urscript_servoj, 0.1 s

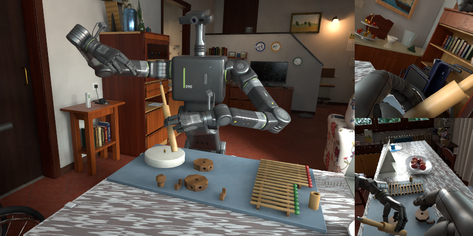R joints 97 44 -65 64 134 -95 -12, 489 -203 408, -51 40 -76, 53 84 8, 96, tips 15 -12 123, 23 106 124, 6 106 125, -10 41 66, -22 39 60. L joints 43 37 -52 107 88 -28 30, 443 -36 192, -25 -88 -41, -91 36 -21, 23, tips 15 -27 124, 23 -65 125, 7 -65 125, -10 -42 56, -22 -42 51. Torso joints 271. Base. Camera 1423 279 476, -93 -27 -24, -28 96 1
servoj([1.6907, 0.7722, -1.1409, 1.1125, 2.3453, -1.6590, -0.2060]) # right
rq_move(0) # right
set_thumb([0.015, -0.012, 0.123]) # right
set_index([0.023, 0.106, 0.124]) # right
set_middle([0.006, 0.106, 0.125]) # right
set_ring([-0.010, 0.041, 0.066]) # right
set_little([-0.022, 0.039, 0.060]) # right
servoj([0.7426, 0.6429, -0.9099, 1.8757, 1.5391, -0.4960, 0.5261]) # left
rq_move(195) # left
set_thumb([0.015, -0.027, 0.124]) # left
set_index([0.023, -0.065, 0.125]) # left
set_middle([0.007, -0.065, 0.125]) # left
set_ring([-0.010, -0.042, 0.056]) # left
set_little([-0.022, -0.042, 0.051]) # left
set_torso([0.271])
set_base([0.000, 0.000, 0.0000])

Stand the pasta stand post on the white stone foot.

set_little([-0.021, 0.039, 0.060]) # right
servoj([0.6036, 0.5828, -0.8797, 1.9372, 1.3364, -0.3397, 0.8799]) # left
rq_move(234) # left
set_thumb([0.016, -0.040, 0.121]) # left
set_index([0.023, -0.059, 0.123]) # left
set_middle([0.006, -0.058, 0.122]) # left
set_little([-0.022, -0.042, 0.050]) # left
set_base([0.000, 0.000, -0.0002])
